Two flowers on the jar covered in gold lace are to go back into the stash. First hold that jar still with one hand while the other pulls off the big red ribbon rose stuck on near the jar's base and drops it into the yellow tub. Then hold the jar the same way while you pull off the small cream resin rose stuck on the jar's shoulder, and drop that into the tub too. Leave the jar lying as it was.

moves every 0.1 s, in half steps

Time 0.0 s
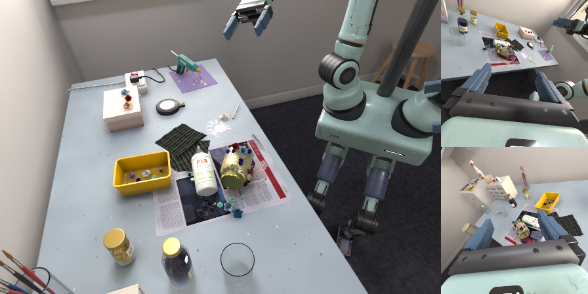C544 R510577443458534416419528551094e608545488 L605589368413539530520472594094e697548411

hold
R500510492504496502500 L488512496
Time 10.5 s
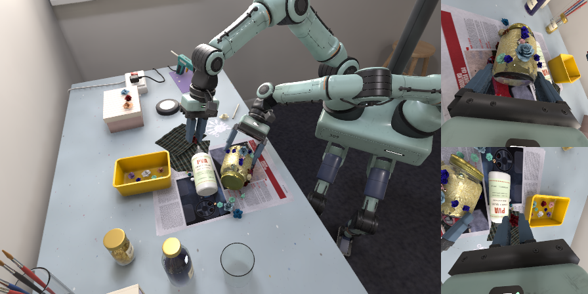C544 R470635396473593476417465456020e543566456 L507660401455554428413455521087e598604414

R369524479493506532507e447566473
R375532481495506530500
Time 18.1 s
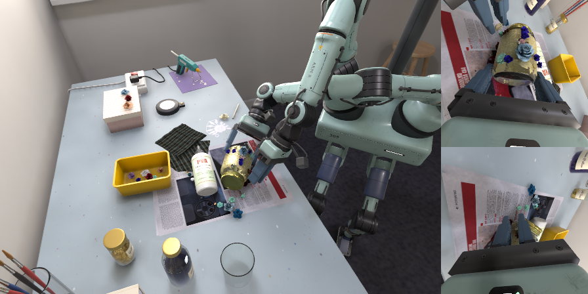C544 R518657376450583474439445443019e576555434 L507660401455554428413455521087e598604414

R520474505e513484524
R520472509e513484526
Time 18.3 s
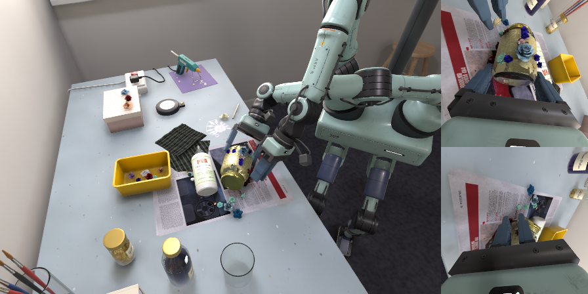C544 R519656376450583474439445443019e577554436 L507660401455554428413455521087e598604414

R514480508
hold
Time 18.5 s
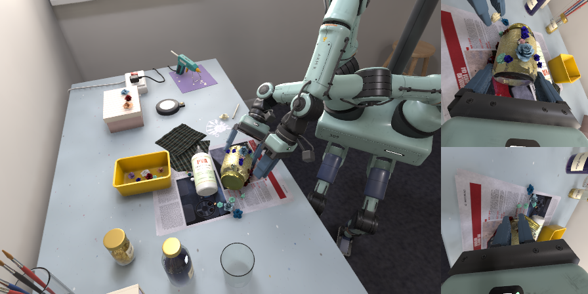C544 R521653377450583474439445443019e578552438 L507660401455554428413455521087e598604414

hold
hold
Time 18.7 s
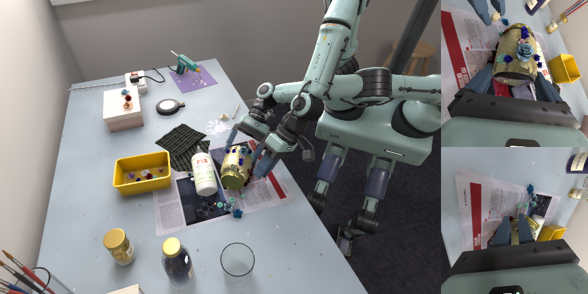C544 R521653377450583474439445443019e578552438 L507660401455554428413455521087e598604414

R498474498
R492448496
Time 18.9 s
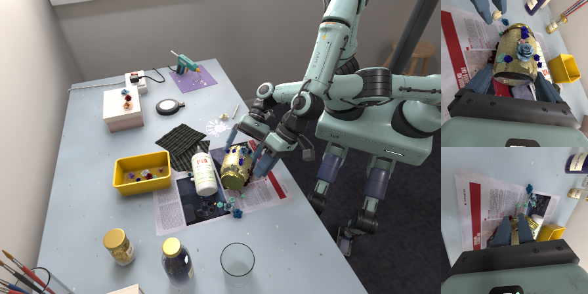C544 R521651377450583474439445443019e577552439 L507660401455554429413455521087e598604414

R470426495
R442424496
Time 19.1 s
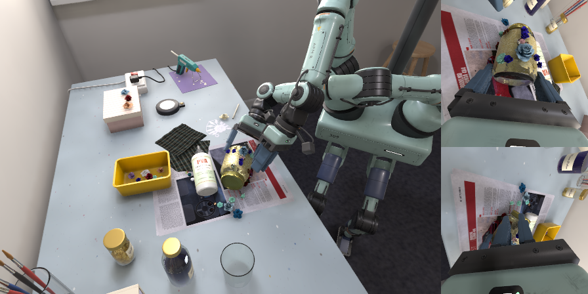C544 R518644376450583474439445443019e574551445 L507660401455554428413455521087e598604414

R410432498
R388446503500500502500
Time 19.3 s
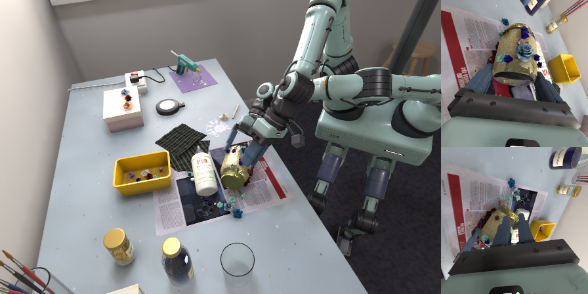C544 R510638376450583474439445443019e570551448 L507660401455554428413455521087e598604414

R374462509
R368474514
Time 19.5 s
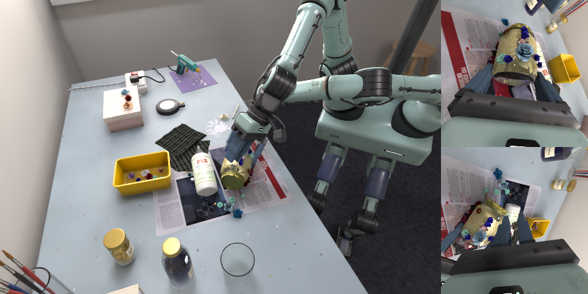C544 R498635377450583474439445443019e567552448 L507660401455554428413455521087e598604414

R366484516
R366492520
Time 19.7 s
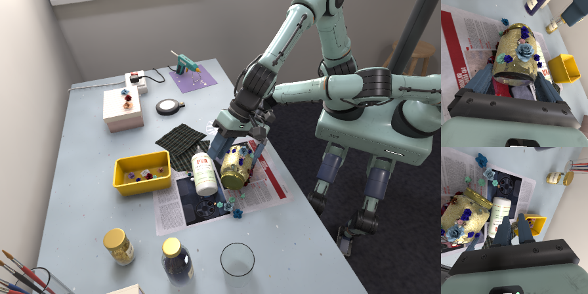C544 R486633379450582474439445443019e564555445 L507660401455554428413455521087e598604414

R367500524498500504500
R367508526
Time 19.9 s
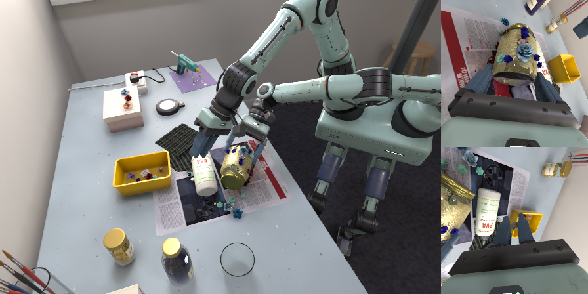C544 R477633380449582474439445443019e559559443 L507660401455554428413455521087e598604414

R369516528
R371522529
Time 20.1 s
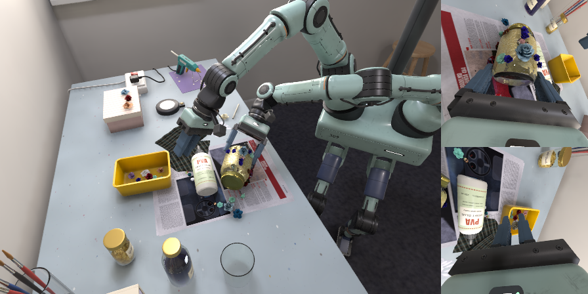C544 R466634382449582474440444443019e553564440 L507660401455554429413455521087e598604414

R377532531500500502500
R383540529
